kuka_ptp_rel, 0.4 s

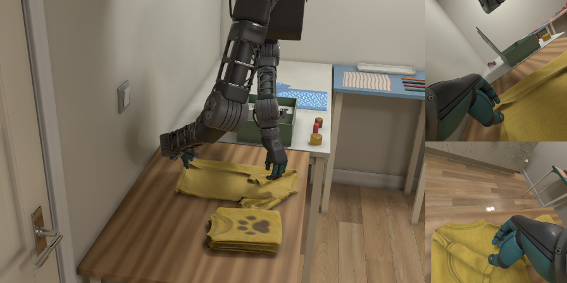R joints -1 14 -95 93 8 -66 -40, -28 58 71, 24 -25 -94, -63 70 -35, 23, tips 15 28 125, 21 66 125, 4 66 125, -13 66 121. L joints 8 28 -60 75 102 -38 -103, 271 13 52, -2 -35 -94, 4 94 -35, 21, tips 15 -29 125, 21 -65 125, 4 -65 125, -12 -65 121. Torso joints 633. Base. Camera -73 1683 965, 14 -89 -44, -99 -16 2

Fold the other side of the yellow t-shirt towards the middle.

R: PTP_REL {A1 0.74, A2 -1.09, A3 2.52, A4 2.38, A5 7.44, A6 3.12, A7 -2.48}
R: GRIP(33.0)
R: SET_thumb({thumb_x 0.3, thumb_y -5.9, thumb_z 0.0})
R: SET_index({index_x 0.0, index_y 4.1, index_z 0.0})
R: SET_middle({middle_x 0.0, middle_y 4.2, middle_z 0.0})
R: SET_ring({ring_x 0.0, ring_y 4.2, ring_z 0.0})
L: PTP_REL {A1 3.42, A2 9.18, A3 -5.70, A4 12.44, A5 -14.75, A6 3.38, A7 21.21}
L: GRIP(27.0)
L: SET_thumb({thumb_x 0.0, thumb_y 3.3, thumb_z -0.2})
L: SET_index({index_x 0.4, index_y -2.6, index_z 0.3})
L: SET_middle({middle_x 0.0, middle_y -3.3, middle_z 0.0})
L: SET_ring({ring_x 0.0, ring_y -2.1, ring_z 0.0})
